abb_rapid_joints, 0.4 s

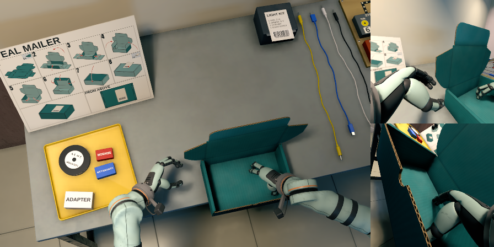R joints 31 31 -45 102 43 -74 51, 467 -84 813, 2 1 -100, 89 46 2, 81, tips 13 -7 103, 18 89 104, 3 90 105. L joints 21 24 0 95 90 -72 29, 520 167 931, -2 -77 -64, -98 15 -15, 35, tips 13 -15 104, 18 -63 105, 4 -63 105. Torso joints 286. Base. Camera 219 216 2143, 34 -8 -94, -23 -97 0
T_ROB_R: MoveAbsJ [31.3,31.0,-44.5,102.1,43.2,-73.8,50.7], vmax, fine, tool0;
T_ROB_R: g_MoveTo 80.6;
T_ROB_R: Set_thumb [13.4,-7.1,102.7];
T_ROB_R: Set_index [17.8,88.8,104.0];
T_ROB_R: Set_middle [3.5,89.6,105.2];
T_ROB_L: MoveAbsJ [21.1,23.7,0.1,94.6,89.7,-71.6,29.0], vmax, fine, tool0;
T_ROB_L: g_MoveTo 34.9;
T_ROB_L: Set_thumb [12.6,-15.4,104.3];
T_ROB_L: Set_index [17.9,-63.1,105.2];
T_ROB_L: Set_middle [3.9,-62.8,105.5];
Set_torso [285.9];
Set_base [0.0,0.0,0.0];

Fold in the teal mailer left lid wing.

T_ROB_R: MoveAbsJ [31.6,30.7,-45.0,100.4,44.2,-73.5,50.0], vmax, fine, tool0;
T_ROB_R: Set_thumb [15.0,-5.7,103.1];
T_ROB_R: Set_index [17.8,89.0,104.0];
T_ROB_R: Set_middle [4.4,88.7,106.7];
T_ROB_L: MoveAbsJ [21.8,19.1,0.8,92.7,80.9,-66.5,43.0], vmax, fine, tool0;
T_ROB_L: g_MoveTo 34.6;
T_ROB_L: Set_thumb [12.4,-15.7,104.2];
T_ROB_L: Set_index [17.9,-63.0,105.2];
T_ROB_L: Set_middle [3.9,-62.7,105.5];
Set_torso [284.6];
